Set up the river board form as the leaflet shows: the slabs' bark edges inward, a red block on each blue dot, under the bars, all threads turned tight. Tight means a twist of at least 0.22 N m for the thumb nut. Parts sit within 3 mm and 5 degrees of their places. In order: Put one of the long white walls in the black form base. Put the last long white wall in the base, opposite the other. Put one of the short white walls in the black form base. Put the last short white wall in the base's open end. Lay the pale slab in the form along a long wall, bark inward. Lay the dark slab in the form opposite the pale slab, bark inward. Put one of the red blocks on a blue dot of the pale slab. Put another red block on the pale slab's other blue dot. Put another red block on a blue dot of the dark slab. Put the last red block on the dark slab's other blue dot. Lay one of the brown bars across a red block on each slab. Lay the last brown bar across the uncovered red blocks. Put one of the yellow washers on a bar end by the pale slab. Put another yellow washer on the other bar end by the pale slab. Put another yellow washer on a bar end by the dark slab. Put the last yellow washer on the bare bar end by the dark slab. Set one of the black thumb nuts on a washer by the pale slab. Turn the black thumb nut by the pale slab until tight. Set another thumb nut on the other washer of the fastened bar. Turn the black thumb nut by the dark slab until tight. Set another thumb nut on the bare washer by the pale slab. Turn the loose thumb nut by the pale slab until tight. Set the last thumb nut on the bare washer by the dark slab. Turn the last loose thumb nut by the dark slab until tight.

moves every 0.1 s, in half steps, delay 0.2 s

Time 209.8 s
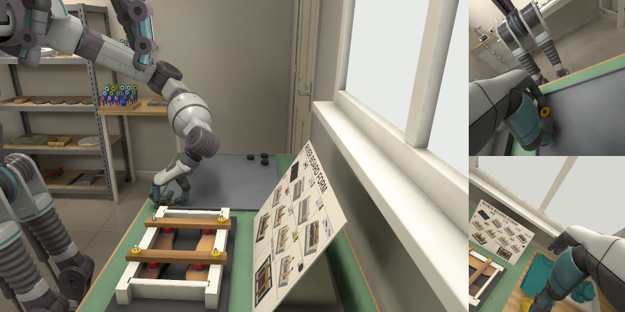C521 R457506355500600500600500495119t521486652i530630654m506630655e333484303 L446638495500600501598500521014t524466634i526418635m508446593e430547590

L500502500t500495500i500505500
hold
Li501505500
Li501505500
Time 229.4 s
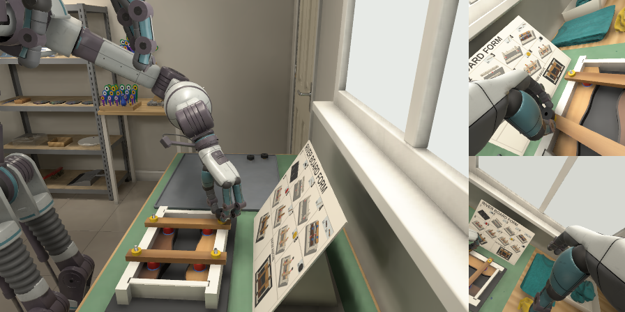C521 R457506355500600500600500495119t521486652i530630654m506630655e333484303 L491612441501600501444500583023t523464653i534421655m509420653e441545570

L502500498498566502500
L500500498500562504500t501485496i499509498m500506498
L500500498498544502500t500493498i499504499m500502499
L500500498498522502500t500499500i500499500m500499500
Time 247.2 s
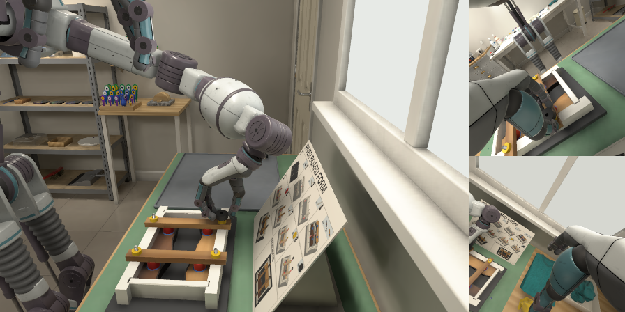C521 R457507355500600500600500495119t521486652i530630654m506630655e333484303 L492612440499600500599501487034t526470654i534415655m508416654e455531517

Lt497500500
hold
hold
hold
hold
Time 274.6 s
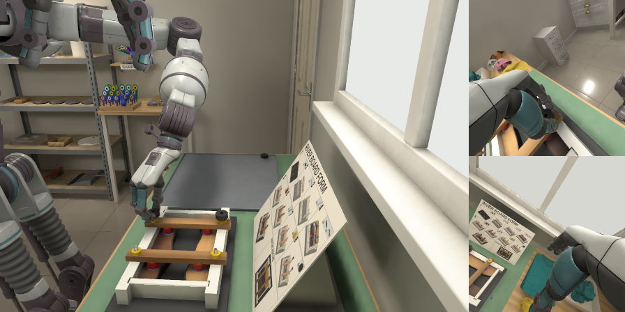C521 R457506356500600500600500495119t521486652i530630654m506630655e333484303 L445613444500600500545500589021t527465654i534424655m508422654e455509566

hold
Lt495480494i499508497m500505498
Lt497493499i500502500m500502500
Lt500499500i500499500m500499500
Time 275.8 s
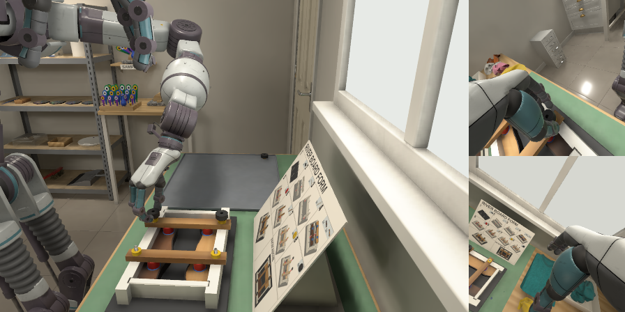C521 R457506355500600500600500495119t521486652i530630654m506630655e333484303 L445612443500600500546500589037t525472653i534416655m508415654e455509565

Lt499499500
Lt500498500
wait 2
L500480500
L502460504500498500500t501500500i500499500m500498500
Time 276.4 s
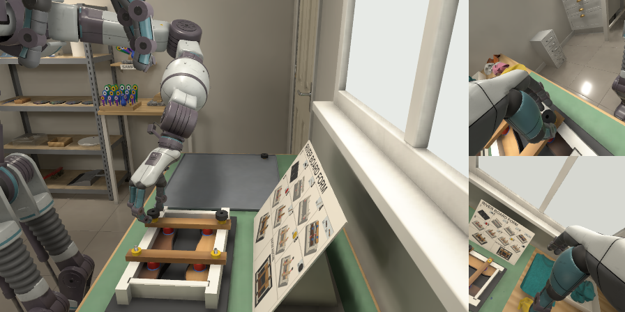C521 R457507355500600500600500495119t521486652i530630654m506630655e333484303 L445612443500600500546500589038t521472653i534413655m509413654e455509565

L518458529500492500500
L532474558500488500500t500501500i500499500
L544490581500482500500e470486580
L553498594500478500500e464488586
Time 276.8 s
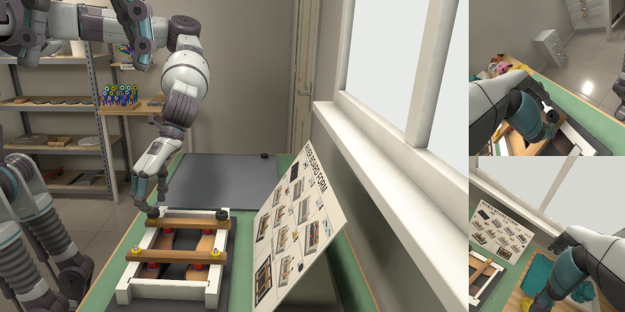C521 R457507355500600501600500495119t521486652i530630654m506630655e333484303 L449605449500600500542500591039t522472653i534412655m509412654e453505573

L555502598500478502500e458492585
L555502596500478502500e454494581
L555504594500478500500e453494575
L553506594502478500500e453496569
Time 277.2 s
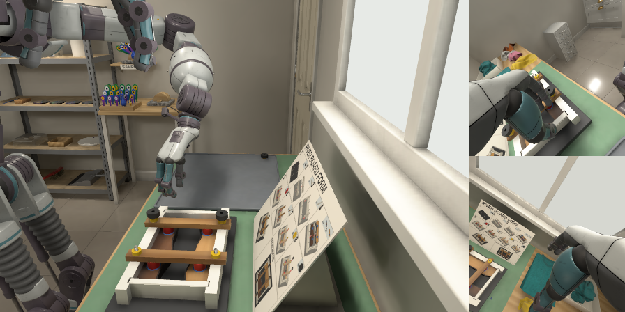C521 R457506355500600500600500495119t521486652i530630654m506630655e333484303 L460605469500600500527500596040t521472653i534412655m509412654e444503592

L553506596502478500500e453498565
L555506596502478500500e454498561
L555508596500478500500e454498555
L557506596500478498500e454498551
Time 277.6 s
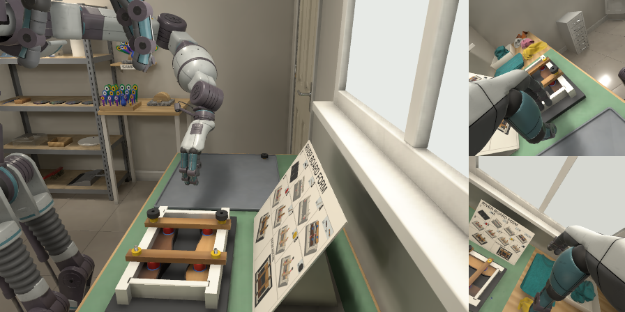C521 R457507355500600501600500495119t521486652i530630654m506630655e333484303 L471606489499600500510500599040t521472653i534412655m509412654e434503606

L555506596500478498500e457500545
L553510596502478500500e459502539
L555508594502478500500e461502535
L555508594500478500500e466502532
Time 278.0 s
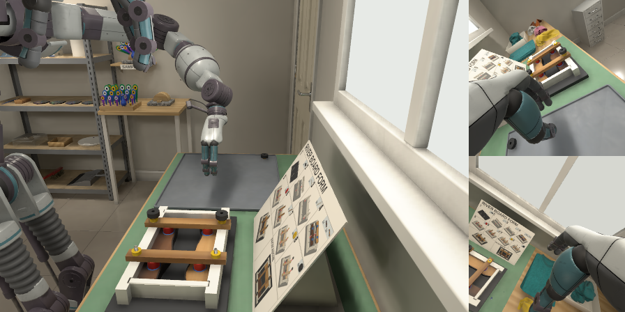C521 R457506355500600500600500495119t521486652i530630654m506630655e333484303 L483608510499600500494500600040t521472653i534412655m509412654e424503616

L553512596500478500500e468504528
L555510596500478498500e470504524
L555508594502478498500e475504518
L551514596502478500500e479508515
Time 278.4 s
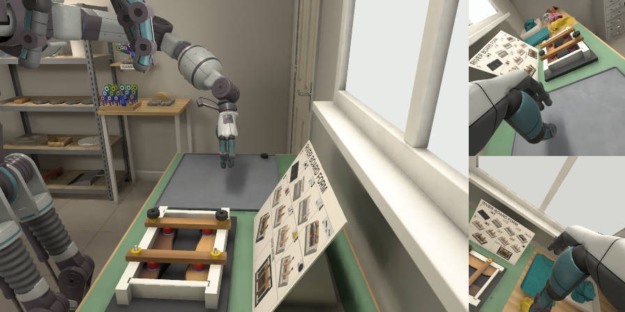C521 R457506355500600500600500495119t521486652i530630654m506630655e333484303 L496609532500600500476500597040t521472653i534412655m509411654e417504622

L553514594500478500500e483508513
L555512596500478498500e485508511
L553516596502478498500e489510507
L555512594502478498500e494510502
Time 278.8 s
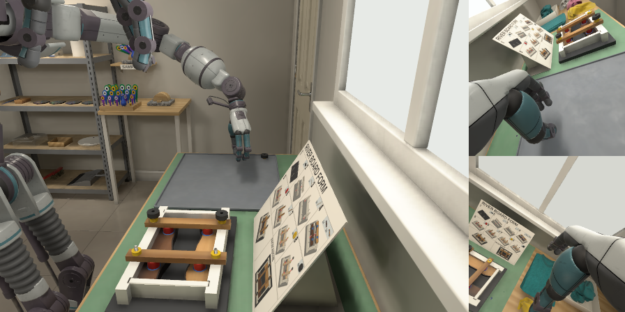C521 R457507355500600500600500495119t521486652i530630654m506630655e333484303 L508613553499600500461500592040t521472653i534412655m509411654e413506625

L555514594500476500500e498512498
L555514594500476500500e502514496
L553520594502478498500e507518492
L554518592502478498500e509518491
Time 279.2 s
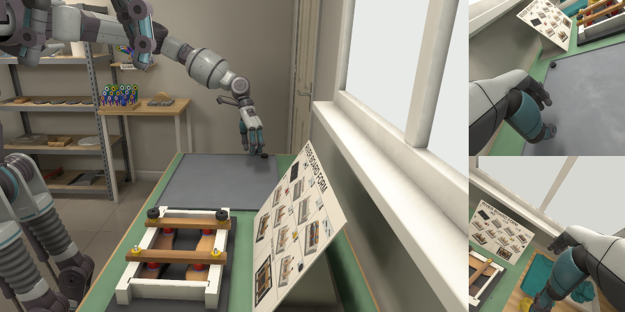C521 R457507355499600500600501495119t521486652i530630654m506630655e333484303 L519615573499600499446500584040t521472653i534412655m509411654e413509624

L554516592500478498500e513518485
L552518590502480498500
L548516582502480498500
L541516571502482500500
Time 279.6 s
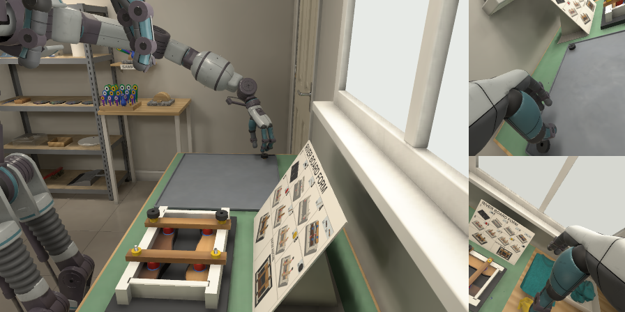C521 R457506355500600500600500495119t521486652i530630654m506630655e333484303 L529618591500600499435500576040t521472653i534412655m509411654e416513621

L532516558502486500500
L527512544502490498500
L514510523
hold
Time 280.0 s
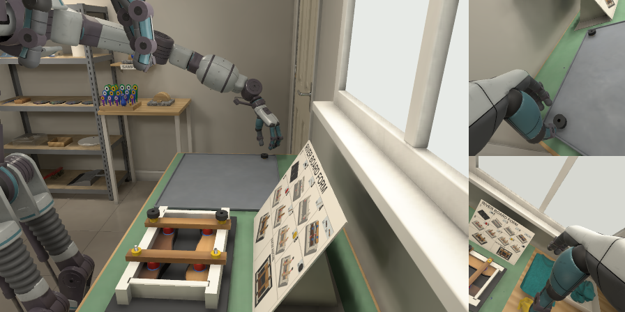C521 R457506355500600500600500495119t521486652i530630654m506630655e333484303 L537622604499600500427500568040t521472653i534412655m509411654e420519616

L500498500
hold
L498502498
L487514487e493492510
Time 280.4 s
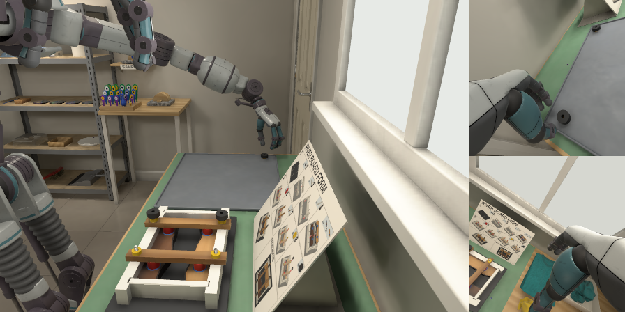C521 R457506355500600500600500495119t521486652i530630654m506630655e333484303 L537622605500600500427500568040t521472653i534412655m509411654e420519616

L478526476
L479536478502498500500
L489538487
L494536494500500500500
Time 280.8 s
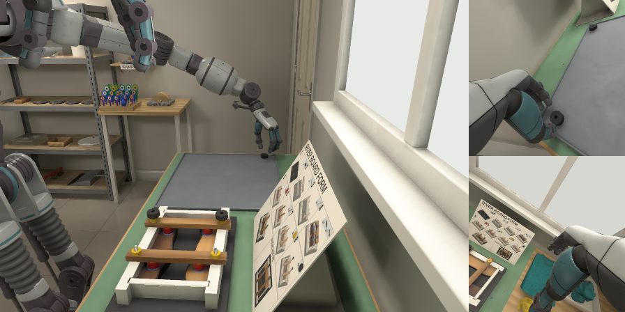C521 R457507355500600500600500495119t521486652i530630654m506630655e333484303 L534627601500600501426499568040t521472653i534412655m509411654e419519617

L498528498
L500516500
hold
hold
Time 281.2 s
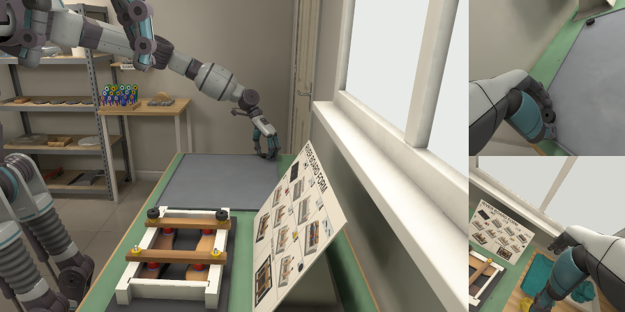C521 R457507355500600500600500495119t521486652i530630654m506630655e333484303 L533633600500600501426499568040t521472653i534412655m509411654e419523616

Lt500499500i500502500m500502500
Lt500495500i500505500m500505500
Li500505500m500505500
Li500505500m500505500
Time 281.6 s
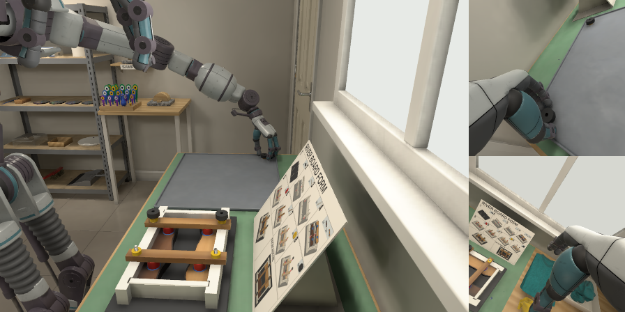C521 R457506355500600500600500495119t521486652i530630654m506630655e333484303 L533632600500600501426499568037t521471653i534414655m509414655e419523616

Lt500497500i500505500m500505500
Lt500497500i500505500m500505500
Lt500500501i500506500m500502500
Lt500498499i500502499
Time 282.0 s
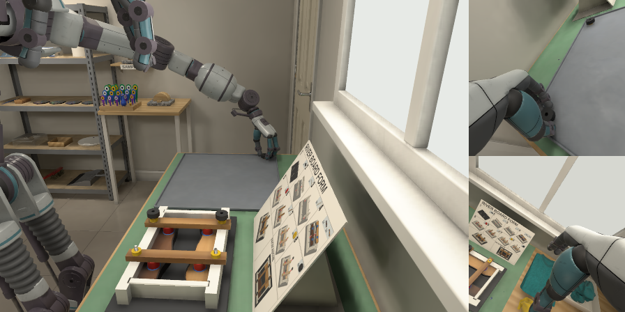C521 R457506355500600500600500495119t521486652i530630654m506630655e333484303 L533632600500600501426499568027t521467653i534421655m509420655e419523616

Lt501490498i499503499m500504498
Lt502483496i499505498m500507497
Lt501488497m500505498
Lt501488497i499507498m499507498
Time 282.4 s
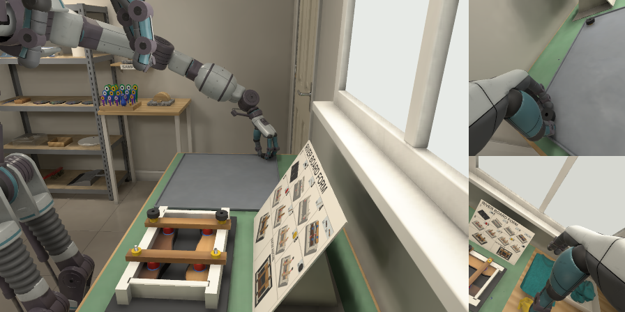C521 R457507355500600500600500495119t521486652i530630654m506630655e333484303 L533633600500600501426499568024t522466653i534421655m509420654e419523616

Lt501488497
Lt501487497
hold
L500498498t501486497
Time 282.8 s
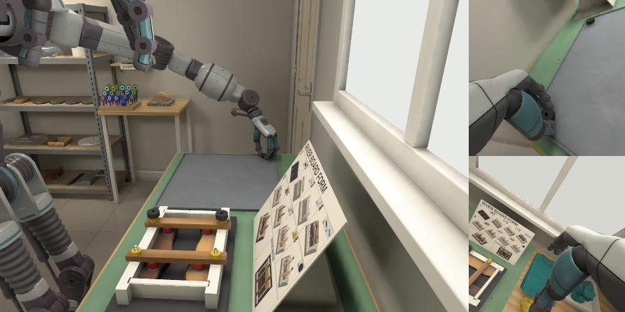C521 R457506355500600500600500495119t521486652i530630654m506630655e333484303 L533632600500600501426499568024t522466653i534422654m508421655e419523616

L499488490i499507498m500507497
L496476478
L489472453500498500500t501485496i499508498
L483476431500496500500e493458518
L478478410500496500500t501484496m500508497e499452514
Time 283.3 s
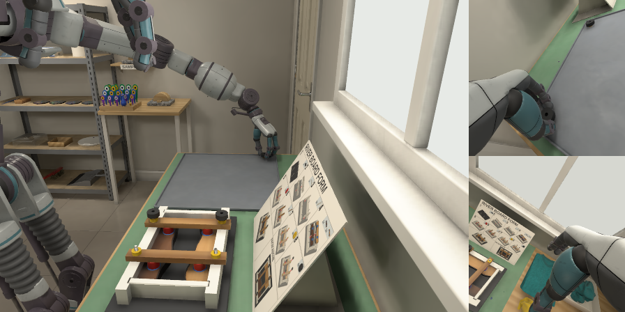C521 R457506355500600500600500495119t521486652i530630654m506630655e333484303 L533629597500600501426499567024t522466653i534422654m509421654e417519618

L477474398500496500500t501483496i498508498e505448508
L476476390498494500500e514448501
L478474390498494500500t501483495e523442492
L476476390500496502500e529444484
